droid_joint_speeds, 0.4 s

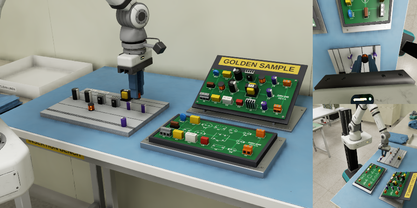R joints -7 31 113 1 37 72, 541 64 111, -1 0 -100, -91 -41 1, 19. Torso joints 569. Base. Camera -53 -915 553, 51 77 -39, 82 -57 -5

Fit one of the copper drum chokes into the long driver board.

[0.46, 0.11, -0.26, -0.02, 0.15, -0.42, 1.00, 0.000, 0.000, 0.000, 0.000]
